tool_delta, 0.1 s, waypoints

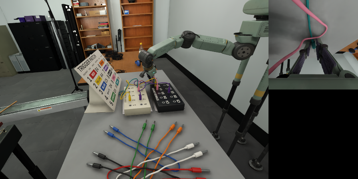R 119 418 892, 25 85 47, -56 -27 79, 18. Base. Camera 447, -3 49 87, 100 6 0

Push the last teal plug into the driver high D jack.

R492499486500501500500 B500500500
